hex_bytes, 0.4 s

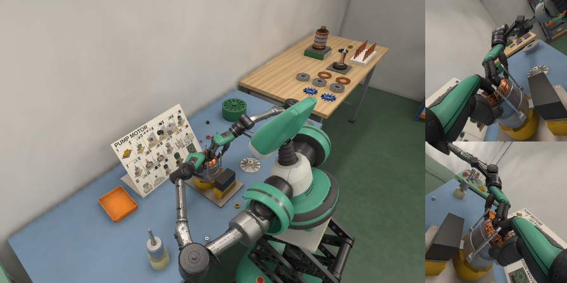R -14 908 912, -38 90 -20, -79 -43 -44, 21, tips 15 30 124, 24 66 125, 5 65 125, -10 43 56, -22 42 51. L -70 909 849, 17 90 41, -32 44 -84, 21, tips 13 -29 123, 22 -64 125, 6 -65 125, -11 -43 56, -22 -41 51. Base. Camera 1056, -2 66 75, 100 3 0

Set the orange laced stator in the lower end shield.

7F78267C38067FE80CF028008008008008008008008008008008008008008008007F77EA7C87EF7F97FBF13800800800800800800800800800800800800800800800800800800
